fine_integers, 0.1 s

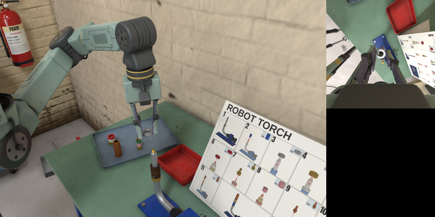R 469 -269 257, 0 -1 -100, 65 -76 0, 26. Base. Camera -3 -650 673, 71 49 -51, 53 -84 -7
46874,-26946,25691,29392,10945,-44,2576,0,0,0

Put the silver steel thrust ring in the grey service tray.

50370,-22943,24391,29669,10172,-46,1606,-7,6,-1
